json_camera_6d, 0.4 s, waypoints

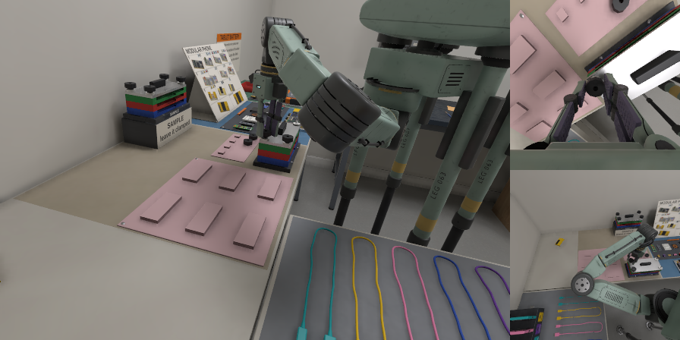R 31 -114 813, -9 88 46, 79 -22 57, 29. Base. Camera 381, 9 -88 -46
{"arm": {"position": [0.031, -0.114, 0.813], "rotation": [-0.607, -0.418, 0.676, 0.790, -0.220, 0.573], "gripper": 0.029}, "base": [0.000, 0.000, 0.000]}

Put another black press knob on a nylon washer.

{"arm": {"position": [0.032, -0.113, 0.814], "rotation": [-0.861, -0.303, 0.408, 0.500, -0.362, 0.786], "gripper": 0.044}, "base": [0.000, 0.000, 0.000]}
